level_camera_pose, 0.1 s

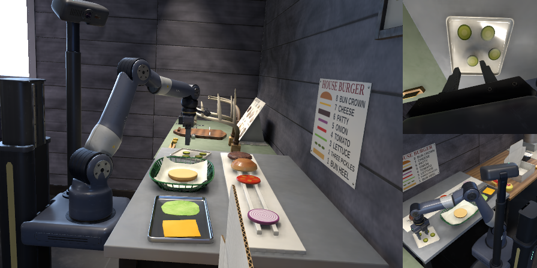R -41 331 1484, 1 100 -1, -1 -1 -100, 48. Base. Camera 391, 1 19 98, 100 -6 0
R490583621501600499499499400048 B500500500

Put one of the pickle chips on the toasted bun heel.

R490583621501600500499500400048
